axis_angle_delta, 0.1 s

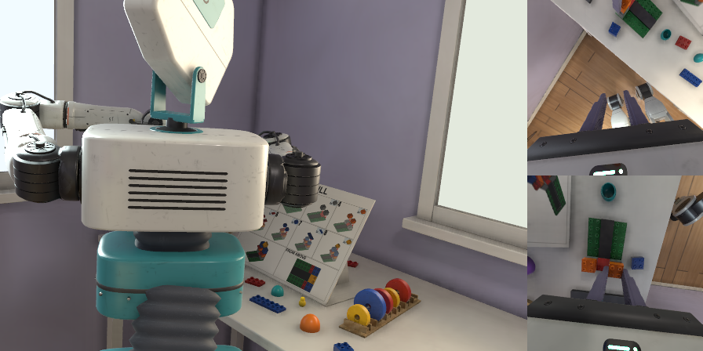R 578 -73 61, 0 -1 -100, -49 87 0, 31. L 358 36 176, 0 0 -100, -24 -97 0, 41. Base. Camera -1004 61 584, 96 -21 -19, -20 -98 7

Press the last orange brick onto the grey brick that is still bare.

right position: 0.2 -0.1 -0.7; rotation: 0.55 -0.31 0.78 0.5; gripper: 2.1
left position: 0.0 0.0 0.0; rotation: -0.47 0.87 0.12 0.2
base: 0.0 0.0 0.0
